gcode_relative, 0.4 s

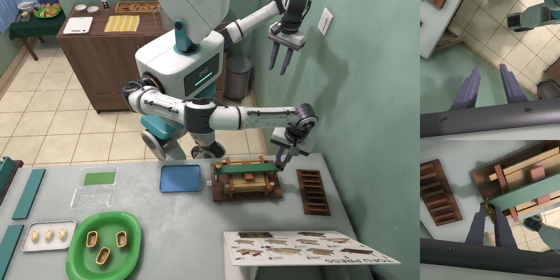R 556 -29 946, -1 0 -100, -97 -23 1, 17. L 340 240 1111, 0 0 -100, -100 2 0, 41. Base. Camera 635 -567 1712, -37 47 -80, 77 64 2

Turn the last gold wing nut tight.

T1 G91 G1 X-0.2 Y-0.2 Z0.8 A0.0 B0.0 C0.0 S31.5
